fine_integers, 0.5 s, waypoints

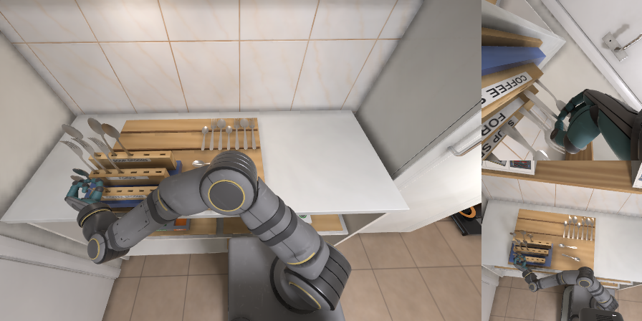R 300 558 152, 100 10 1, -10 100 3, 0, tips 15 31 90, 16 45 92, 6 37 55. Base. Head -2 53. Camera 13 158 594, 60 -2 -80, -3 -100 0
30008,55752,15196,-540,15580,965,0,1494,3098,8986,1600,4537,9160,583,3679,5524,0,0,0,-336,9273

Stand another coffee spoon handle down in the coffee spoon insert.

30085,55730,14411,-541,15661,963,0,1470,3266,8868,1654,4210,8966,579,3677,5542,-3,-5,0,-343,9270
